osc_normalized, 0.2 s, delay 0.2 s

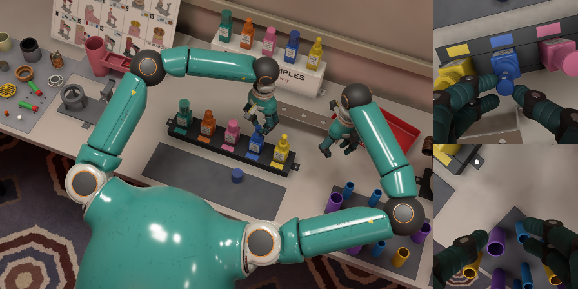R 457 -331 179, -1 1 -100, 68 -73 -1, 35, tips 0 -26 146, 12 25 147, -12 25 147. L 491 -101 140, -1 -2 -100, 31 95 -2, 12, tips 0 14 145, 12 -15 147, -12 -13 146. Base. Camera -477 -301 1520, 52 18 -84, 35 -94 2

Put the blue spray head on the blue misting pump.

[0.000, 0.000, 0.000, 0.000, 0.000, 0.000, 0.46, 0.000, 0.000, 0.000, 0.000, 0.000, 0.000, 0.000, 0.000, 0.000, -0.001, 0.000, -0.010, 0.000, 0.000, 0.000, 1.00, 0.000, 0.000, 0.000, 0.000, 0.000, 0.000, 0.000, 0.000, 0.000, 0.000, 0.000, 0.000]
